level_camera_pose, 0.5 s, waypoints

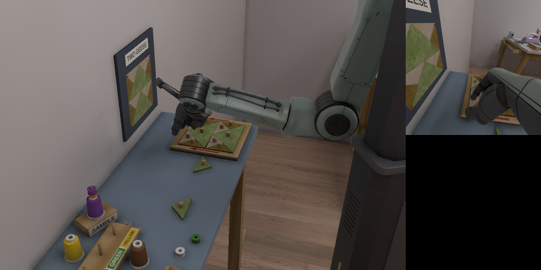R -72 673 1154, -42 88 22, 50 2 87, 10, tips 19 36 149, 21 77 150, 8 52 90, -13 48 80. Base. Camera 1603, 0 52 86, 100 1 0
R482668538458588522550502587010t500500500i500500500m500500500r500500500 B500500500

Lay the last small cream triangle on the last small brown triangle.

R488655536458588522550502587010r500500499
